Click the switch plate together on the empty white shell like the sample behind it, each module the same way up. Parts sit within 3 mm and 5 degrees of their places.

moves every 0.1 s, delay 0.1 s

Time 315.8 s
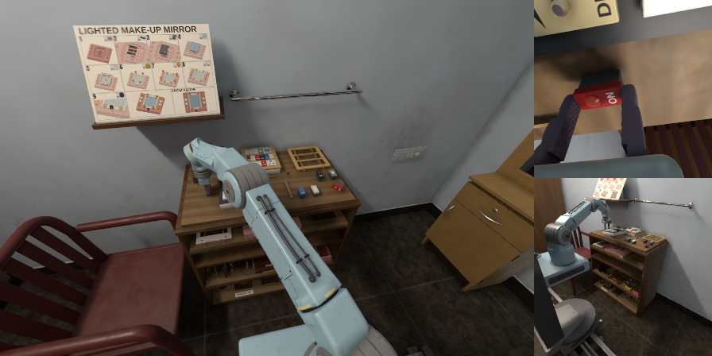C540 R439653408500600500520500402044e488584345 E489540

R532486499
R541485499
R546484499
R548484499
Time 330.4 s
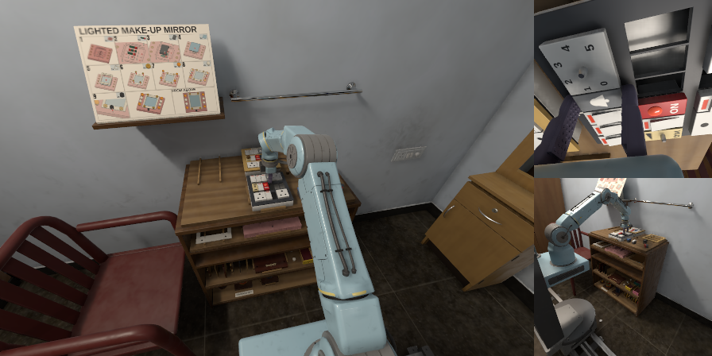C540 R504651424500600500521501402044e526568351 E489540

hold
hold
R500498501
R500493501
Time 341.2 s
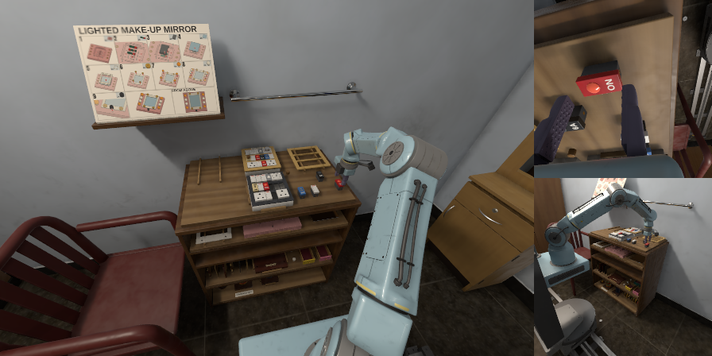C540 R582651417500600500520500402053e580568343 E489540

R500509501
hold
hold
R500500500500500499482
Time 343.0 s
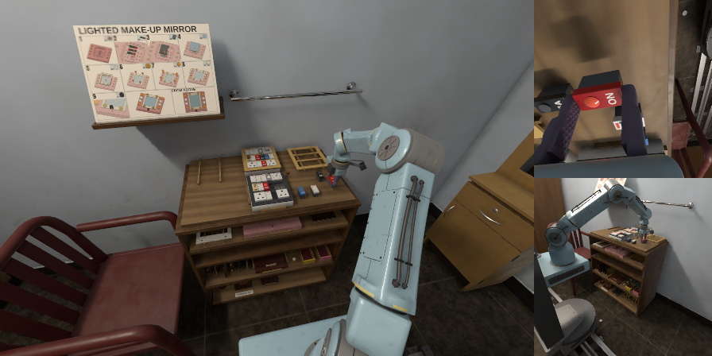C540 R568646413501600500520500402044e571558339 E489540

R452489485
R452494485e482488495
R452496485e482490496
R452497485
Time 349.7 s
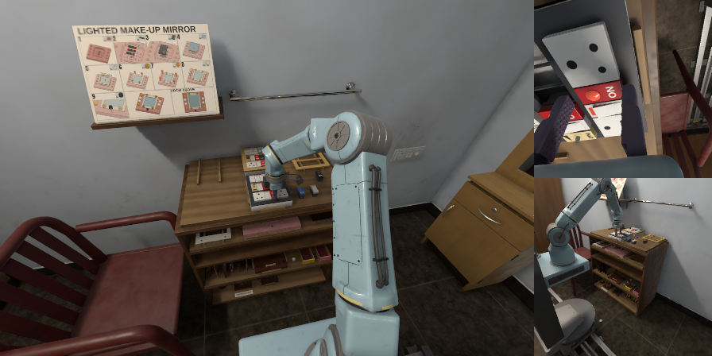C540 R507649396499600499520500402052e544552340 E489540

R499496503
R499491503
R498487503
R495488505
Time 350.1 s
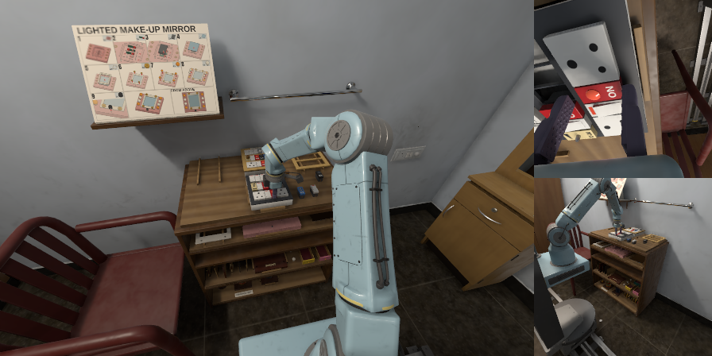C540 R507646396499600500520500402052e544550338 E489540

R489491508
R479496515
R469497521
R464497524
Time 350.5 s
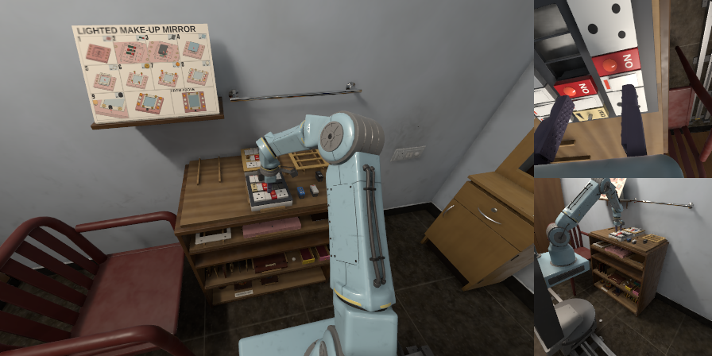C540 R497643404499600500520501402052e538554342 E489540

R465497523500500500464
R474498517
R484499510
R493499505
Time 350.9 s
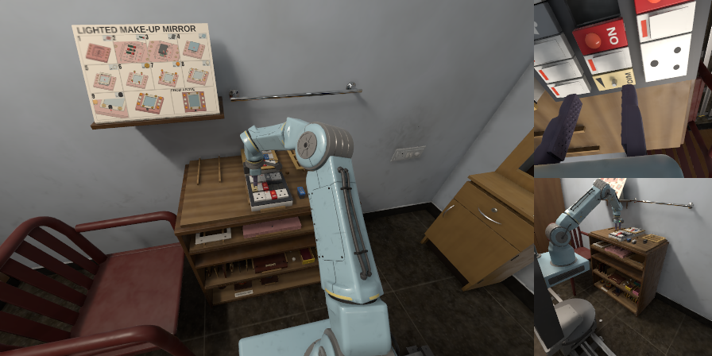C540 R487642410499600500520500402024e530561347 E489540

hold
hold
hold
hold
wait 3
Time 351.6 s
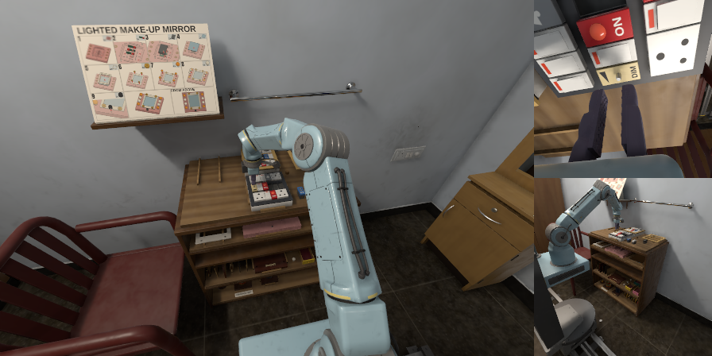C540 R487642410499600500520501402016e529561347 E489540

R501500500
hold
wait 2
R501507498
R502514497500499499500
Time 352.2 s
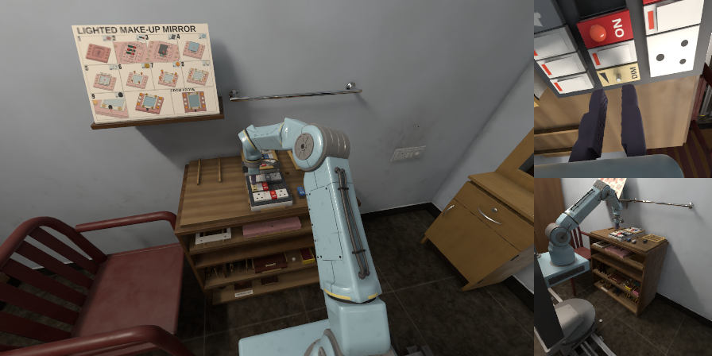C540 R487643410499600501520501402016e530561347 E489540

R502514498
R500511499
R500510500
R500511501
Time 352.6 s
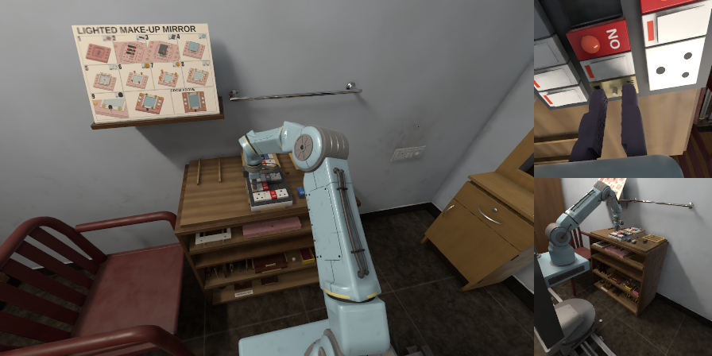C540 R487648409500600500521500402016e529563348 E489540

R500514501
R500521501
R500522501
hold
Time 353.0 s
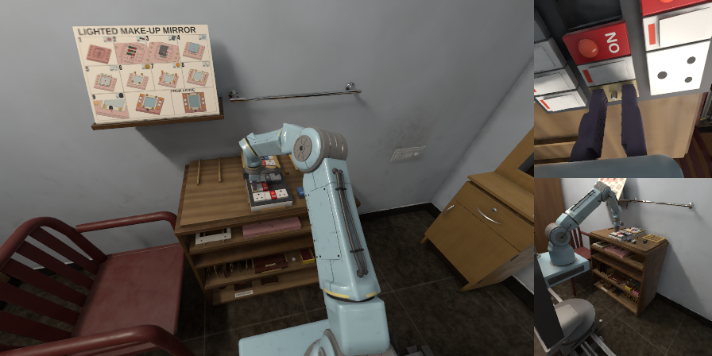C540 R487649410499600501521501402016e529564350 E489540

hold
R500510501
R500499501
R500491502
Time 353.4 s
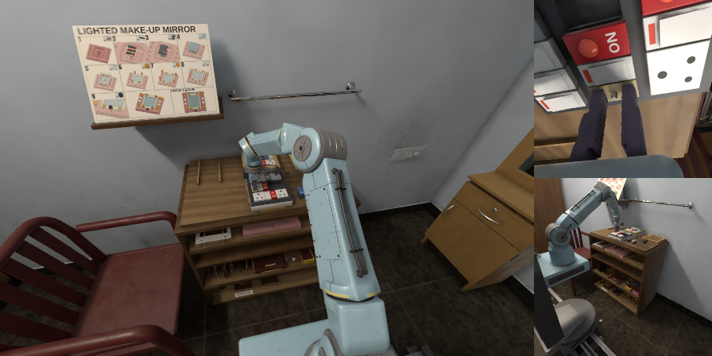C540 R488649409500600500521500402016e529563348 E489540

R499485506
R496487519
R493493531500500500484
R493499530
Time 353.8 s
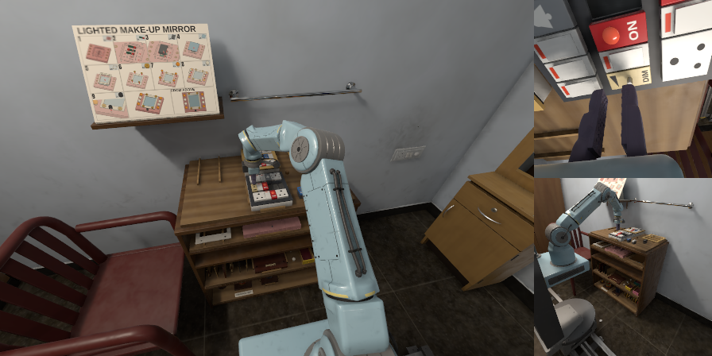C540 R486644417500600500521500402015e526568351 E489540

R495501520
R497501510
hold
R501500500
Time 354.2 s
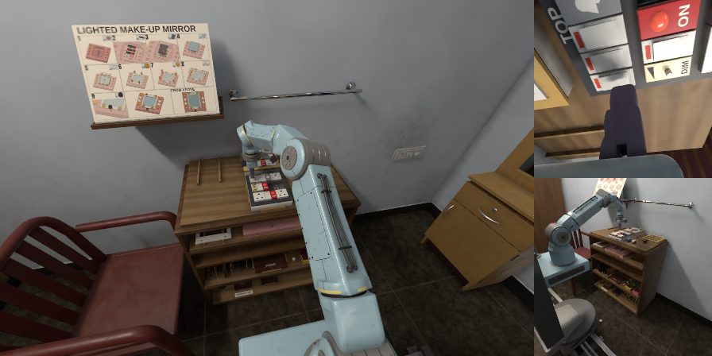C540 R485644423500600500521500402000e523573354 E489540

hold
hold
hold
R500506500
R500513500
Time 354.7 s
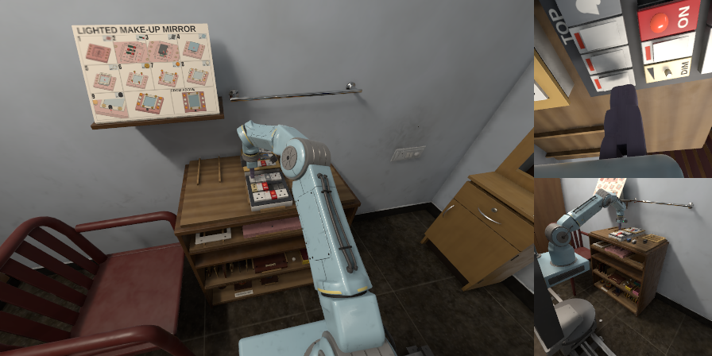C540 R485645423500600500521500402000e523573354 E489540

R500516500
R500515501
R500517500
R500523500
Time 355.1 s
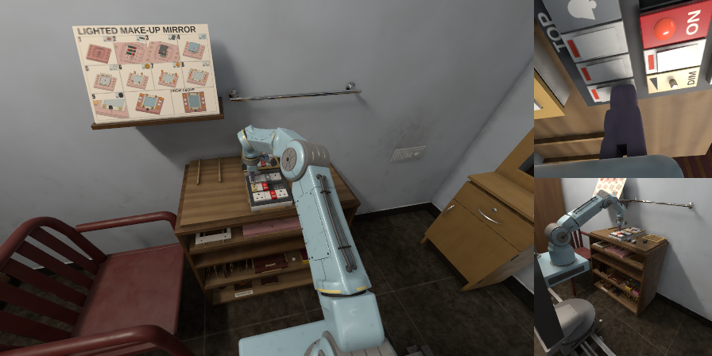C540 R484649423499600501521501402000e523575355 E489540

R501524501
hold
hold
R500512500
R500501500
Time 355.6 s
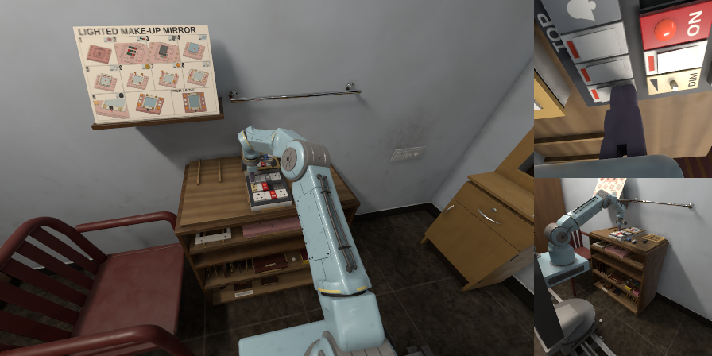C540 R485649423500600501521501402000e523575355 E489540

R501494500
R505488499
R518487495e517485495
R532491490500500500540
